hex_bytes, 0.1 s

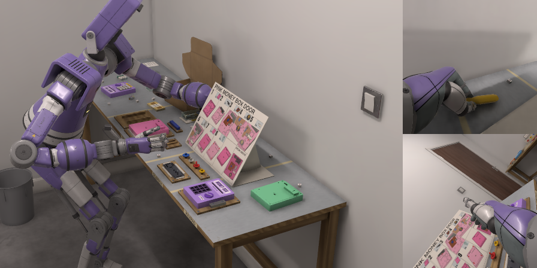R -161 937 1933, 72 -7 69, 68 -11 -72, 0, tips 65 96 80, 23 80 105, 5 84 111, -13 78 106. L 199 1100 2223, 14 79 -60, -96 -4 -27, 0, tips 15 -35 124, 16 -55 126, 7 -45 63, -10 -44 55. Base. Camera 1122, 0 44 90, 100 0 0

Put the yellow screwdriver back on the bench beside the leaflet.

800800800800800800FFF800800800800800800800800800800800800800800800800800800FFF800800800800800800800800800800800800800800800
